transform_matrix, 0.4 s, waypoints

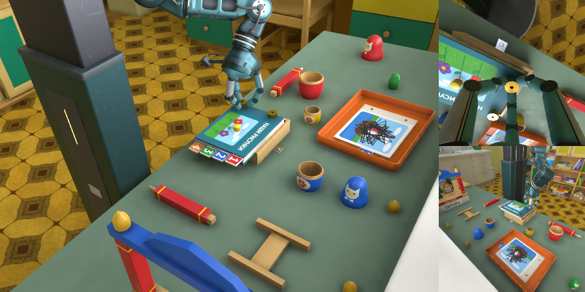R 208 -217 74, 0 0 -100, 100 -4 0, 20, tips 0 -18 151, 16 9 151, -16 9 152. Base. Camera -541 -765 670, 59 51 -63, 61 -79 -7
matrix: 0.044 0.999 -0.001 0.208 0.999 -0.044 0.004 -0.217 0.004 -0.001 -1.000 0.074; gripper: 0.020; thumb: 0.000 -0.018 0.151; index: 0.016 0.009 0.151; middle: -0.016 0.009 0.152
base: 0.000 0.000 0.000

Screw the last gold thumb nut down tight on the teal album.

matrix: -0.267 0.964 -0.005 0.208 0.964 0.267 0.005 -0.217 0.006 -0.003 -1.000 0.075; gripper: 0.025; thumb: 0.000 -0.022 0.152; index: 0.017 0.010 0.152; middle: -0.019 0.011 0.152
